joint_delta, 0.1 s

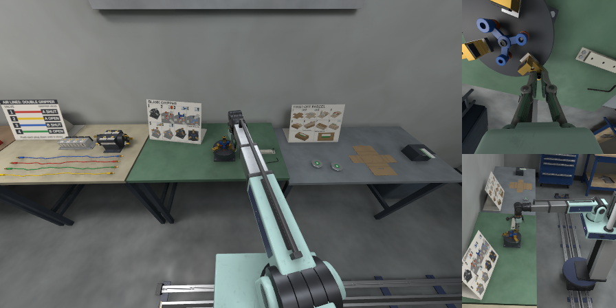R joints -11 91 136 136 0 -92 170, 768 134 111, 0 0 -100, 36 -93 0, 8. Torso joints 691. Base. Head -1 47. Camera 35 169 821, 68 -1 -73, -2 -100 0

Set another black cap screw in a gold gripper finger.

R500500500500500500500515 B500500500 E501500
